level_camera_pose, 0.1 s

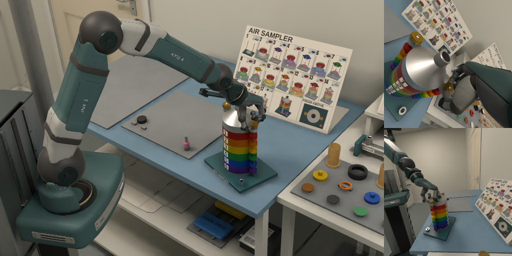R 134 884 1290, 13 98 -15, 74 0 68, 8, tips 18 31 106, 18 64 107, 7 44 67. Base. Camera 1085, -3 56 83, 100 6 0
R533721573513598485574500568008t500500500i500500500m500500500 B500500500

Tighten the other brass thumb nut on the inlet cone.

R533721572507599491581500558000t503524486i505477486m500500498
